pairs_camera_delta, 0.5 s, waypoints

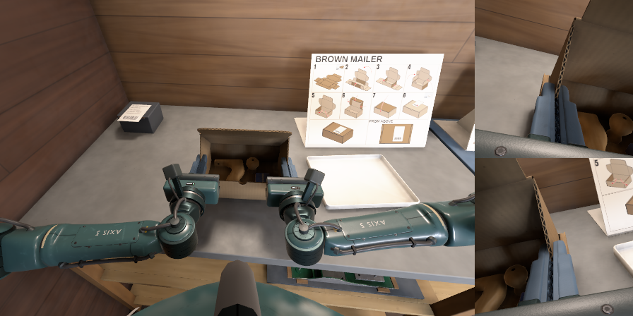R 122 13 521, 4 -63 78, 100 2 -3, 2. L -90 6 530, 6 -63 78, 100 4 -5, 2. Base. Head 0 43. Camera 476, 0 -73 -68

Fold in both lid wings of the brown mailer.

R: position x=+4 y=+2 z=+2 rotation rx=-0.2 ry=+0.4 rz=+0.4 grip=-2 | L: position x=-3 y=+0 z=+4 rotation rx=-0.2 ry=-0.8 rz=-1.0 grip=+18 | base forward=+0 left=+0 turn_left=+0.0
